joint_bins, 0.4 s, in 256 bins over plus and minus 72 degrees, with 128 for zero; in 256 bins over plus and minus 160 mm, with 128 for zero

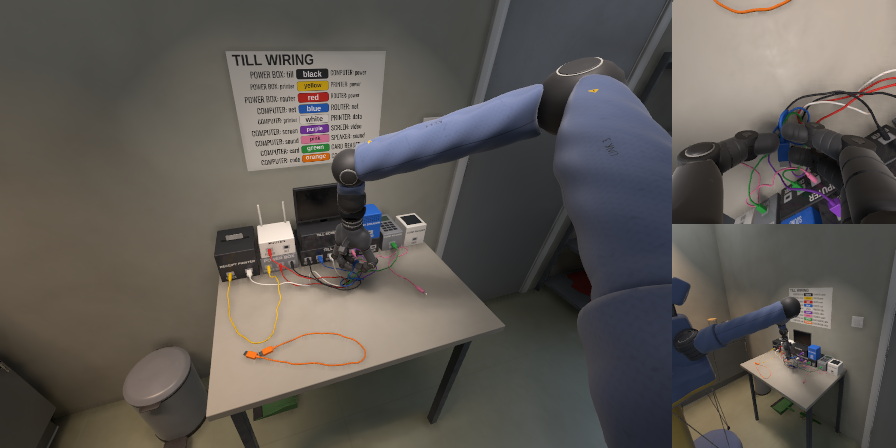R joints 114 39 -126 108 -68 5 112, 760 -280 914, 8 -9 -99, 72 69 -1, 5, tips 0 -17 159, 15 6 160, -15 16 160. Torso joints 664. Base. Head -17 32. Camera 142 -32 1501, 81 -24 -54, -29 -96 0

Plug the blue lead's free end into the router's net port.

127 118 130 123 134 130 94 0 128 128 128 128 128 128 128 128 128 128 128 128 128 128 128
